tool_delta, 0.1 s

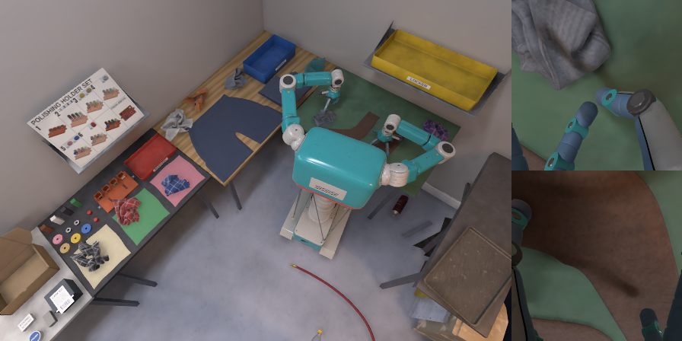R 642 1515 920, 0 100 0, -97 0 -24, 126, tips 0 -71 123, 95 0 110, 0 71 123, -92 0 112. L 371 1455 1211, -1 100 0, -83 -1 56, 3, tips 0 8 123, 96 0 109, 0 -8 123, -96 0 109. Base. Camera 2350, -7 89 45, 100 8 0

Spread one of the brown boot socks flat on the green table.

R501499500500500499488t500509500i501500499m500490500r496500496 L501499499500500501513t500509500i500500500m500491500r500500500 B500500500
